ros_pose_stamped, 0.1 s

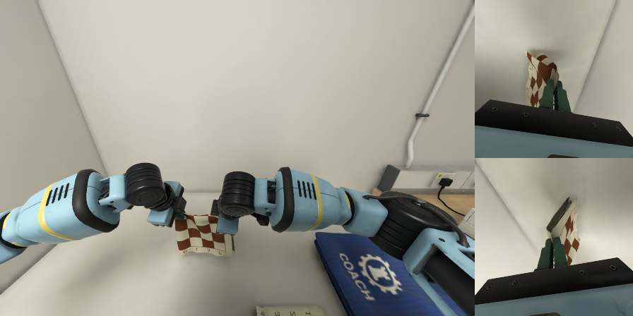R 509 43 1063, 49 22 -85, -87 9 -48, 4. L 531 183 1061, 47 -8 -88, 87 -11 47, 4. Base. Head 0 25. Camera 148 0 1440, 91 0 -42, 0 -100 0
right_pose: {position: {x: 0.5092, y: 0.0428, z: 1.0626}, orientation: {x: -0.667, y: 0.691, z: -0.095, w: 0.261}}
right_gripper: {position: 0.0042}
left_pose: {position: {x: 0.5308, y: 0.1826, z: 1.0609}, orientation: {x: 0.728, y: 0.641, z: 0.152, w: 0.191}}
left_gripper: {position: 0.0043}
base: {forward: 0.0000, left: 0.0000, turn_left: 0.000}
head: {pan: 0.001, tilt: 0.438}

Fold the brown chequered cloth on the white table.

right_pose: {position: {x: 0.5142, y: 0.0386, z: 1.0615}, orientation: {x: -0.695, y: 0.662, z: -0.097, w: 0.264}}
right_gripper: {position: 0.0000}
left_pose: {position: {x: 0.5245, y: 0.1801, z: 1.0598}, orientation: {x: 0.701, y: 0.667, z: 0.166, w: 0.191}}
left_gripper: {position: 0.0038}
base: {forward: -0.0002, left: -0.0002, turn_left: 0.000}
head: {pan: 0.000, tilt: 0.440}
